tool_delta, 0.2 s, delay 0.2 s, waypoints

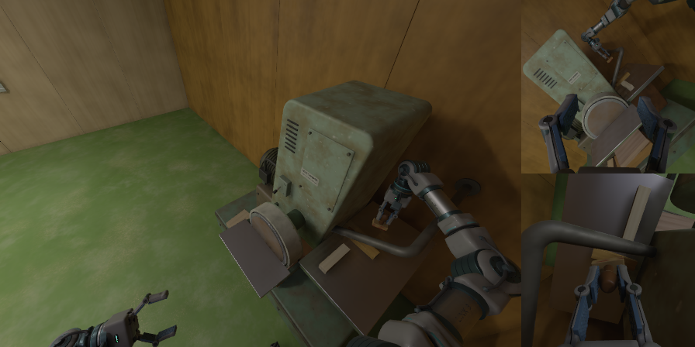R 479 645 470, -11 98 -16, -82 0 58, 24. L -233 608 150, 94 -1 34, 25 70 -67, 80. Base. Head -20 41. Camera 922, 0 66 75, 100 0 0

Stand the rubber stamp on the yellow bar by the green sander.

R449493542494499535491 L500500499500500500500 B500500500 E503500
